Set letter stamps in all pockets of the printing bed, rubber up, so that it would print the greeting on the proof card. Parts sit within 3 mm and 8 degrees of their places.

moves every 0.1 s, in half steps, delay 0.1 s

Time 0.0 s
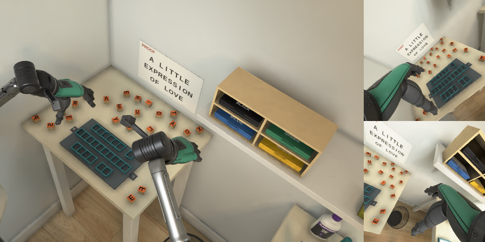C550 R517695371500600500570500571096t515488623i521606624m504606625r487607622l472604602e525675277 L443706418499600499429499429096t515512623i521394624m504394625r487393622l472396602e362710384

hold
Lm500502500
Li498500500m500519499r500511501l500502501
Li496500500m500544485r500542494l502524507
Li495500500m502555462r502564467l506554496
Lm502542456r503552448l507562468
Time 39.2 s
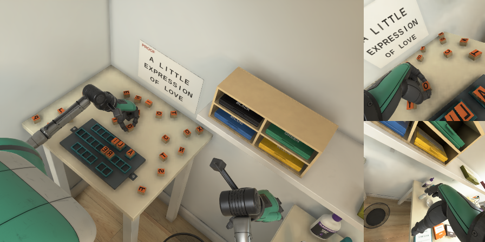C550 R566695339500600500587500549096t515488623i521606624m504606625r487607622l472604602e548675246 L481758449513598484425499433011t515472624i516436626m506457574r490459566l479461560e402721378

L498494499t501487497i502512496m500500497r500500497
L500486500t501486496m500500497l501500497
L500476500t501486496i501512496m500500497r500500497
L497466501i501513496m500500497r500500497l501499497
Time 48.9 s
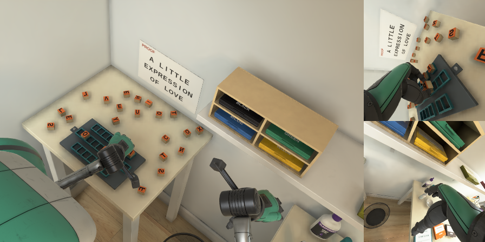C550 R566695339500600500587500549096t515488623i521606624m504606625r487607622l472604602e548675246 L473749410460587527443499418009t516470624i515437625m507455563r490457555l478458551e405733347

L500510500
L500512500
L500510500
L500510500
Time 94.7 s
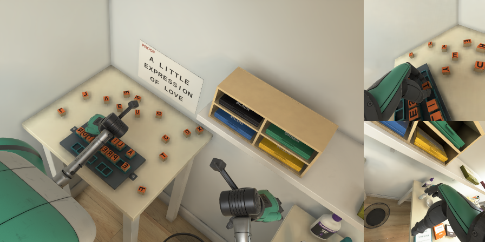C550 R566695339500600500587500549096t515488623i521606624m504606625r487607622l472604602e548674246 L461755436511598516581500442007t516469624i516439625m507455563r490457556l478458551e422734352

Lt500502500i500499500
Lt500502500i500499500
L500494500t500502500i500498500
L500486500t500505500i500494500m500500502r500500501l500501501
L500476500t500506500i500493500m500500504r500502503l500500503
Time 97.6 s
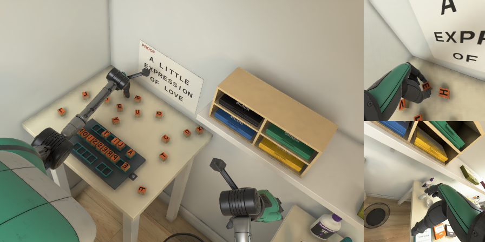C550 R566695339500600500587500549096t515488623i521606624m504606625r487607622l472604602e548675246 L473758491519598506533500406008t515470625i515438626m507457574r490460566l479461560e431714389

Lt500494498i501507498m499500499r500500499l500500499
Lt501488497i502512496m500500497r500500497l500500497
Lt501485496i502514496
L500494500m500500497r500500497
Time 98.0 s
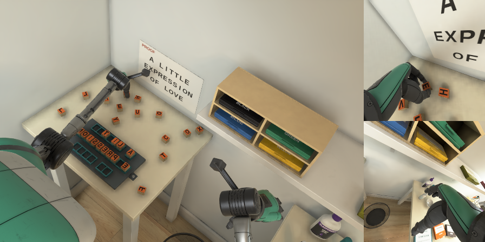C550 R566695339500600500587500549096t515488623i521606624m504606625r487607622l472604602e548675246 L473758491519598506533500406006t515470624i516440625m507456572r490460563l479461557e431714389

L500488500t501485495i502514495m500500497r500500497l501499497
L500476500m500500497
L498466499t502486496m500500497r500500497
L496462495500508500500m500500497r500499497l500500498
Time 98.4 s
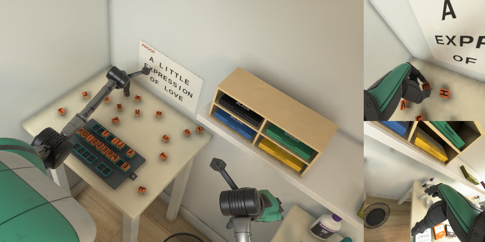C550 R566695339500600500587500549096t515488623i521606624m504606625r487607622l472604602e548675246 L473754491519598506533500406006t515469624i515440625m507456568r490460560l479460555e431714389

L493464488498520499500
L488470475498540499500m500500497r500499498l500500498
L481476463500558500500
L475486454500574500500m500500497r500499498l500499498
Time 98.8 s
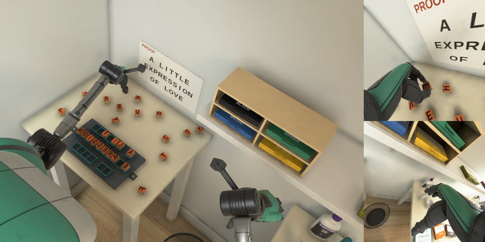C550 R566695339500600500587500549096t515488623i521606624m504606625r487607622l472604602e548675246 L471748486520598501508499400006t515469624i516440625m507456565r490459558l479460553e423717388

L473492450499584497500
L474498446499590497500
L474498446498592499500t501485496m500499499r499498499l500499499
L475500444500590500500
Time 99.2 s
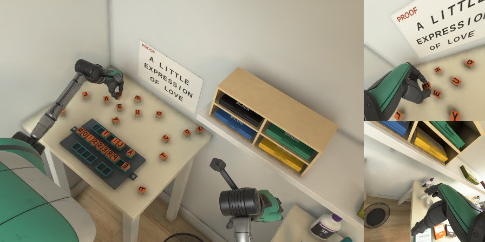C550 R566694339500600500587500549096t515488623i521606624m504606625r487607622l472604602e548675246 L466747476518598490456499410006t515469624i516440625m507456563r490458556l478459551e411717386

L475500444498590499500
L475500444498590499500
L475498444498592499500
L476500443498592499500
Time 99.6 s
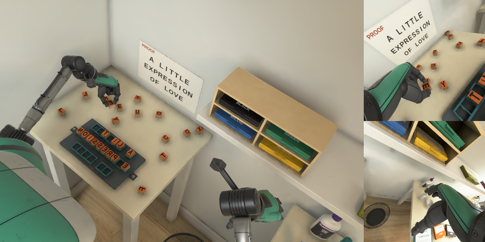C550 R566695339500600500587500549096t515488623i521606624m504606625r487607622l472604602e548675246 L460746463507598481408499461007t515469624i515440625m507455563r490457556l478458551e404712389

L476500443498590499500
L476500443498590499500
L476500443497590501500
L477502445497582501500e497468522
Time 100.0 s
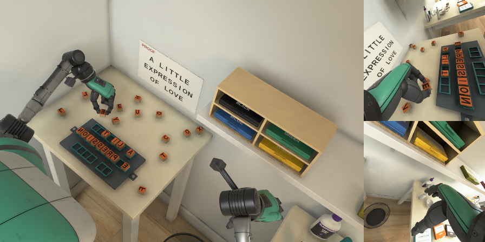C550 R566695339500600500587500549096t515488623i521606624m504606625r487607622l472604602e548675246 L455746451495598480403500524007t515469624i515440625m507455563r490457556l478458551e404706394

L481508453497570501500e485462522
L485518466497550501500e483466518
L489526478497532501500e490478510
L495520489e497490505
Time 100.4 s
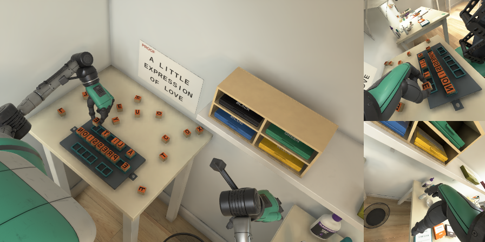C550 R566695339500600500587500549096t515488623i521606624m504606625r487607622l472604602e548675246 L452748444488598483418500557007t515469624i515440625m507455563r490457556l478458551e402701397

L498508496500504500500
hold
hold
hold
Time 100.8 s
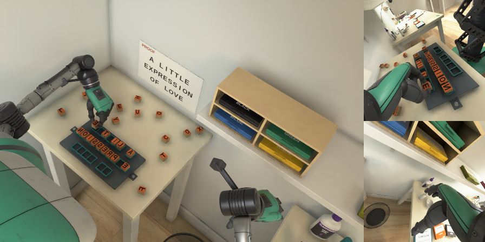C550 R566695339500600500587500549096t515488623i521606624m504606625r487607622l472604602e548675246 L451750444487598483420500560007t515469624i515440625m507455563r490457556l478458551e401700398

L501502498
L503506499500498500500
L501508498
L500508500500498500500
L500508500
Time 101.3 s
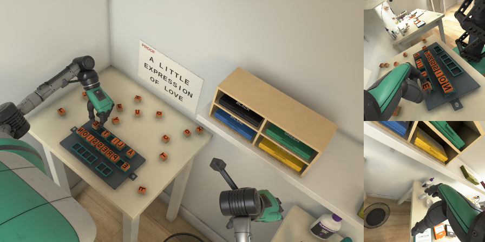C550 R566695339500600500587500549096t515488623i521606624m504606625r487607622l472604602e548675246 L452752443487598483420500559007t515469624i515440625m507455563r490457556l478458551e401700397

L500508500
L500508500
L500508500
hold
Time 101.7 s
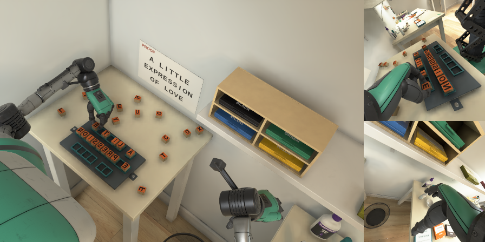C550 R566695339500600500587500549096t515488623i521606624m504606625r487607622l472604602e548675246 L452753444487598483419500559007t515469624i516440625m507455563r490457556l478458551e401701397

hold
hold
L500500500t501493498i501507498
L500502500t500499500i500501500
Lt500501500i500499500
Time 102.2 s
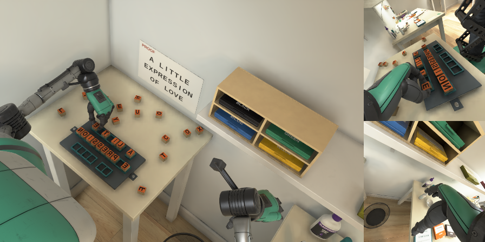C550 R566695339500600500587500549096t515488623i521606624m504606625r487607622l472604602e548675246 L452754444487598483419500559007t515470624i515439625m507455563r490457556l478458551e402701397

L498498499t500502500i500499500
L498494499t500502500i500498500
L500486500t500502500i500497500
L500478500t500507500i500491500m500501504r500502504l500501503
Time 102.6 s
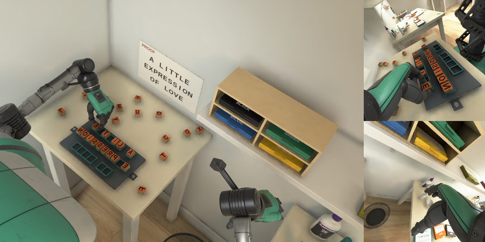C550 R566695339500600500587500549096t515488623i521606624m504606625r487607622l472604602e548675246 L452754443487598483419500559011t515472625i515437626m507455563r490457556l478458551e401701397

L502472501i500491500r500501503
L511474502504496498500m500501509r500502507l501502506
L523478508509492494500r500501504l501501503
L545488516518486488500m499500506r500500504l501502503
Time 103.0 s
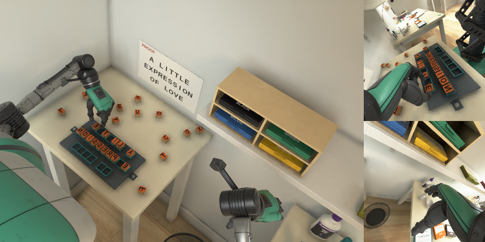C550 R566695339500600500587500549096t515488623i521606624m504606625r487607622l472604602e548675246 L453748444489598485418500558021t515478625i515428626m507457570r490459561l478460555e400700397

L567494526526480484500r500500502l501501503
L589500533532474481500r500500502
L600500538538470480500m500500501r500500502
L606502540544468481500r500500502l500500501
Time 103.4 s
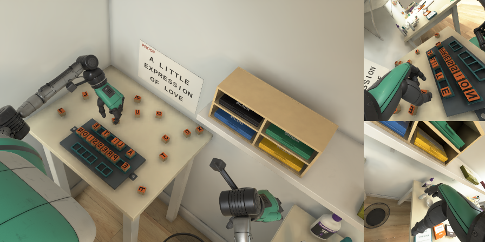C550 R566695339500600500587500549096t515488623i521606624m504606625r487607622l472604602e548675246 L468748450501600502411499545022t515479624i515427626m506457573r490459564l479461559e402704395

L608502540546468483500
L610506538547468484500r500501501
L610510538548468486500
L602516535544472489500
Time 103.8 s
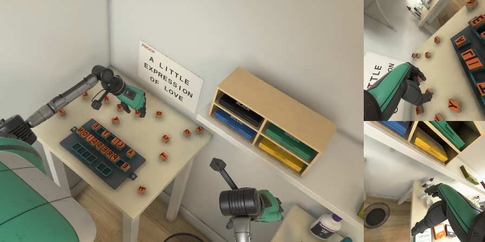C550 R566694339500600500587500549096t515488623i521606624m504606625r487607622l472604602e548675246 L490749460507594534403499523022t515479624i515427626m506457574r490459566l478461559e408710392

L588518531539476493500
L565522522529484496500
L542520514519490496500
L518514505
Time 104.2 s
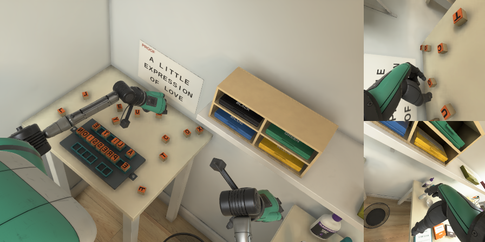C550 R566695339500600500587500549096t515488623i521606624m504606625r487607622l472604602e548675246 L506753466504583556400499508022t515479624i515427626m506457574r490460566l478461559e418714390

L504506501504498501500
L500500500
hold
L500500500t500497500i499504500
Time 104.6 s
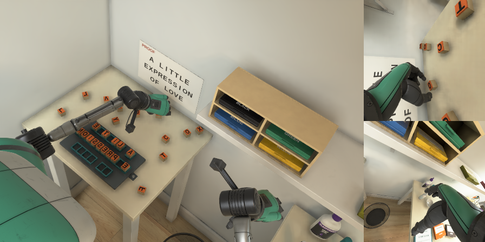C550 R566694339500600500587500549096t515488623i521606624m504606625r487607622l472604602e548675246 L508754467503581558400499507022t515479624i515427626m506457574r490460566l478461559e418715390

L500506500t500495500i499506500
L498514499t500495500i500506500
L498518499t500495500i500507500
L500518500t500495500i501507500
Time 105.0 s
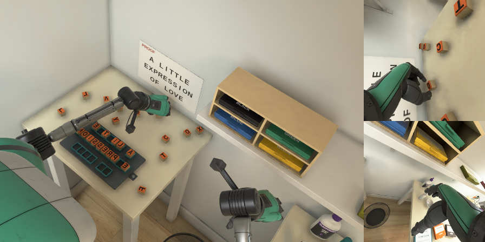C550 R566695339500600500587500549096t515488623i521606624m504606625r487607622l472604602e548675246 L508756467503581558400499507015t515474624i515433626m506457574r490460566l478461559e418715389

L500512500t500495500i501507500
L500506500t500499500i500504499
Lt501493498i501508497m500500499r500500499
Lt502488496i502513495m500500497r500500497l501499498
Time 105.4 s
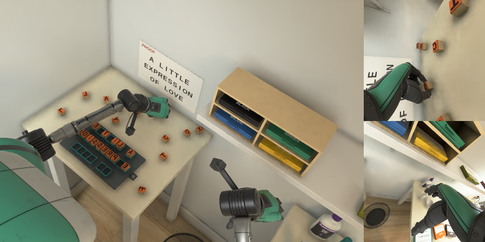C550 R566695339500600500587500549096t515488623i521606624m504606625r487607622l472604602e548675246 L508758467503581558400499507011t515473625i515437626m506457574r490460566l478461559e419715389

Lt502484495i502514495
Lm500500497r500500497l501499497
L500494500m500500497r500500497
L500488500m500500497l501500498
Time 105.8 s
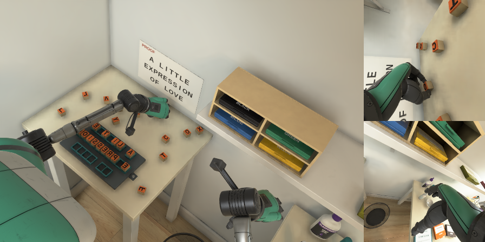C550 R566695339500600500587500549096t515488623i521606624m504606625r487607622l472604602e548675246 L507758467503581558400499507009t515472624i515438625m506456571r490460563l479460557e419715389

L500476500m500500497r500500497l500500498
L498466499501498498500
L493464488500494500500m500500497r500499497l500500498
L486466474500490500500
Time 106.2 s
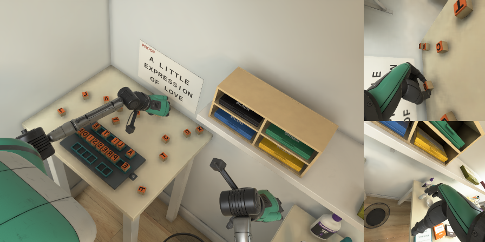C550 R566695339500600500587500549096t515488623i521606624m504606625r487607622l472604602e548675246 L507754467503581559400499506009t515472624i515438625m506456568r490460560l479460554e418715389

L474470449500480500500m500500497r500499497l500499498
L460474427500470500500
L450486406500462500500m500499498r500499498e459544431
L444494394500456500500m500499498l500499499e465550416
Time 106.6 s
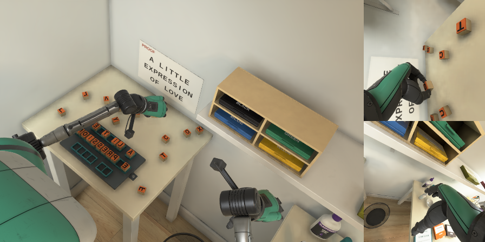C550 R566695339500600500587500549096t515488623i521606624m504606625r487607622l472604602e548675246 L502748457495581558400499493009t515472624i515438625m506456565r490459557l478459552e411718385

L440498389499454502500e472548409
L438500388499452502500e478542411
L440500389499452502500
L440500389499452502500
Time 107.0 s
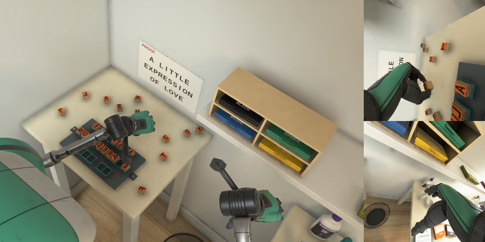C550 R566695339500600500587500549096t515488623i521606624m504606625r487607622l472604602e548674246 L490747435478581554407500463010t515472624i515438625m506455563r490458556l478459551e404727367

L439500391499452502500
L439502391499454502500
L445504400501458503500
L453510413499462502500e486500449
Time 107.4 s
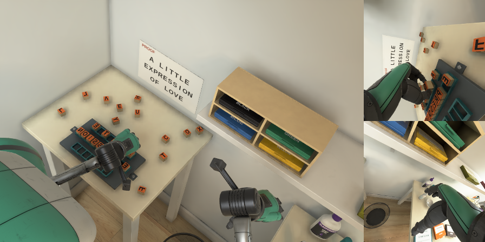C550 R566695339500600500587500549096t515488623i521606624m504606625r487607622l472604602e548675246 L476747413462581544424500435010t515472624i515438625m506455563r490458556l478459551e400732349

L468520437499472502500e484496474
L480526462498484503500e485494494
L491520482498492503500e491496503
L497510493e498500503
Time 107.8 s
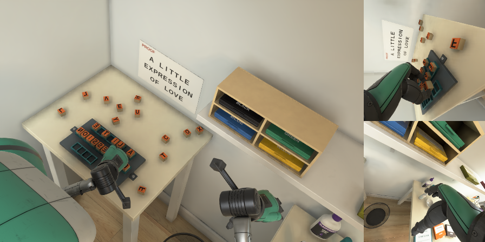C550 R566694339500600500587500549096t515488623i521606624m504606625r487607622l472604602e548674246 L468750398453581536439499421010t515472624i515438625m506455563r490458556l478459551e396731342

hold
hold
hold
L500502500500498500500
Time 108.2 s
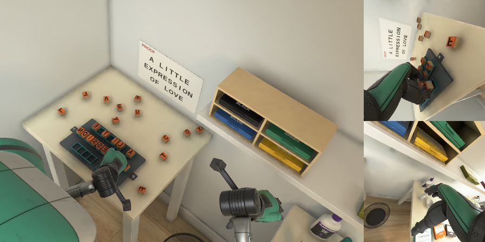C550 R566695339500600500587500549096t515488623i521606624m504606625r487607622l472604602e548675246 L468751398452581535440499420010t515472624i515438625m506455563r490458556l478459551e396731342

L501508503500496500500
L501510503
L502510501
L500510500
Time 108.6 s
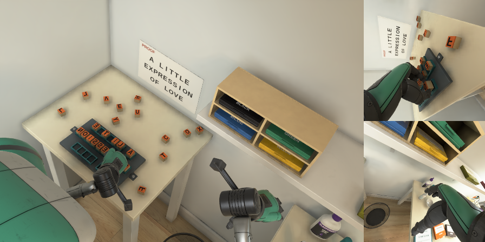C550 R566695339500600500587500549096t515488623i521606624m504606625r487607622l472604602e548674246 L468752398452581534441499419010t515472624i515438625m506455563r490458556l478459551e397731342

L498510499
L498508499
L500508500
hold
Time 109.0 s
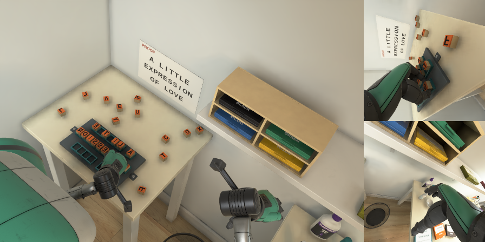C550 R566695339500600500587500549096t515488623i521606624m504606625r487607622l472604602e548675246 L468755398452581534441499419010t515471624i515438625m506455563r490458556l478459551e396731342

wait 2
Lt501493498i501507498
L500502500t500501500i500501500
Li500499500
L500500500t500501500i500498500
L500494500t500501500i500498500
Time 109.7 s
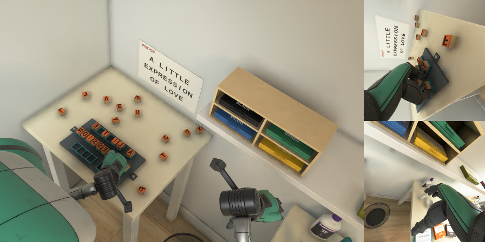C550 R566695339500600500587500549096t515488623i521606624m504606625r487607622l472604602e548675246 L468755398452581534441499419013t515474624i515436625m506455563r490458556l478459551e396731342

L500486500t500503500i500497500
L500478500t500506500i500493500m500501504r500500503l500501501
L500472500i500493500r500501504l501502505
L509472504498492496500t501503500m500500506r500502508l500501504
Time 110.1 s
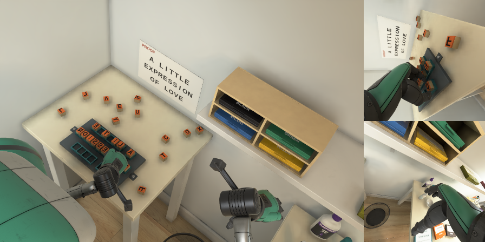C550 R566695339500600500587500549096t515488623i521606624m504606625r487607622l472604602e548675246 L468751398452581534441499419020t515478624i515430625m506456566r490458558l478460553e397732342

L519478511494482491500m500500506e548514511
L540486522491464482500m500500506l500500502e576518530
L557492534487448472500m500500505r500500502e606518528
L573494542487434465500m500500502r500500502e632514512
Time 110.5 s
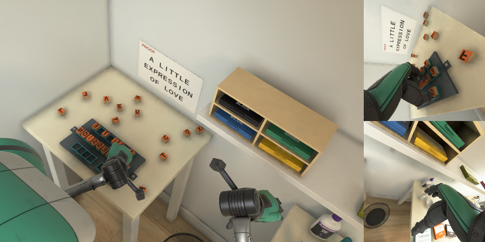C550 R566694339500600500587500549096t515488623i521606624m504606625r487607622l472604602e548675246 L474748401454586522457500410022t515479624i515428625m506456572r490460564l478460556e406734345

L580496542490426457500m500500502l501500502e639502498
L583496542497422454500
L581498541503422453500e608482508
L582500539510422453500l500500501e582478524
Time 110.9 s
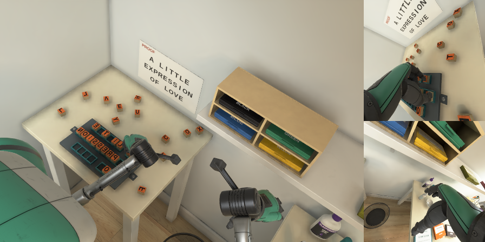C550 R566695339500600500587500549096t515488623i521606624m504606625r487607622l472604602e548674246 L494748410482598497515499401022t515479624i515428625m506456574r490460566l479460558e439734346

L581506538516424455500e564476534
L575512532520430460500l500501501e551476532
L565518525520438467500e541478528
L546520517517454478500e529484522
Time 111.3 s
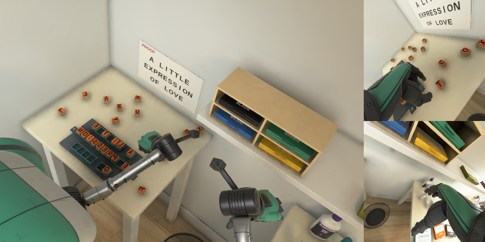C550 R566695339500600500587500549096t515488623i521606624m504606625r487607622l472604602e548674246 L510751417509599507561500421022t516479624i515428625m506456574r490460566l479461559e451729353

L528520512512472486500e517490511
L513512506
L504504501502496497500
L498500499
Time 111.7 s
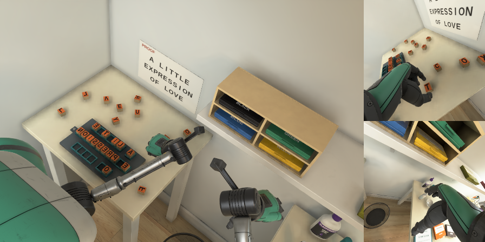C550 R566694339500600500587500549096t515488623i521606624m504606625r487607622l472604602e548674246 L515754419514598514571500430022t516479624i515428625m506456574r490460566l479461559e453727354

hold
hold
hold
L499506502t500496500i500505500
L497512501
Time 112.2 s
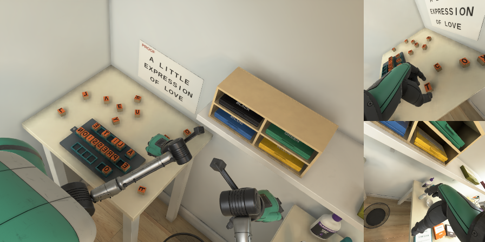C550 R566695339500600500587500549096t515488623i521606624m504606625r487607622l472604602e548674246 L514754419514598514571500430022t516479624i515428625m506456574r490460566l479461559e453727354

L498516499t500496500i500505500
L500516500t500496500i500505500
L500512500t499497500i500505500
L500508500t499497500i500506500
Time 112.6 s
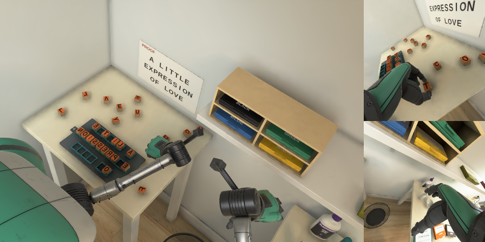C550 R566695339500600500587500549096t515488623i521606624m504606625r487607622l472604602e548674246 L514757419514598514571500430013t516473624i515435626m507456574r490460566l479461559e452728353

Lt499496500i500506500
Lt500499500i500503499
Lt501493498i501507497m500500498r500500498l500500499
Lt502487497i502512496m500500497r500500497l501500497
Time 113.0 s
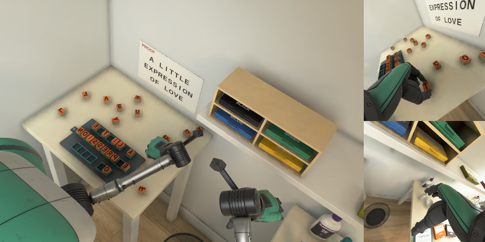C550 R566695339500600500587500549096t515488623i521606624m504606625r487607622l472604602e548674246 L514758419514598514571500430011t515473624i515438625m507456574r490460566l479461559e452728353

L500494500t502485496i502513496
L500486500i502513496m500500497r500500497l501499497
L500474500t501486496i502514496m500500497r500500497l501499497
L497468501500502500500m500500497r500500497
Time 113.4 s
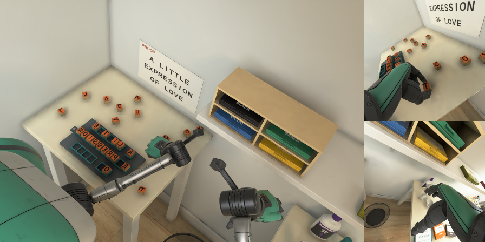C550 R566695339500600500587500549096t515488623i521606624m504606625r487607622l472604602e548674246 L514755419514598514571500430010t515472624i515438625m507456570r490460562l479460555e453727354

L488464504500510500500m500500497r500500497l500500498
L471466507500522500500
L444470518500544500500m500500497r500499497l500500498
L418476524500564500500e374530526
